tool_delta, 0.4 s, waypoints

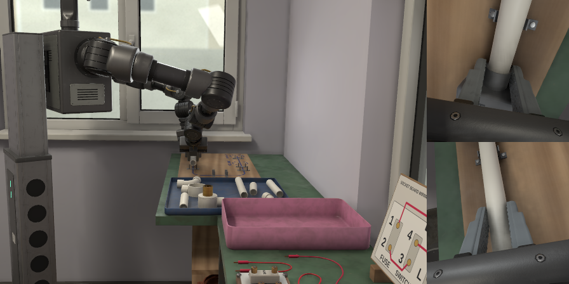R -79 389 1874, -3 72 70, 100 1 4, 23. L -86 405 2036, 19 98 -3, -98 19 -4, 30. Base. Camera 437, 0 17 99, 100 -2 0

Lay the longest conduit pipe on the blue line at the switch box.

R497500517500510500477 L503500500500500500470 B500500500
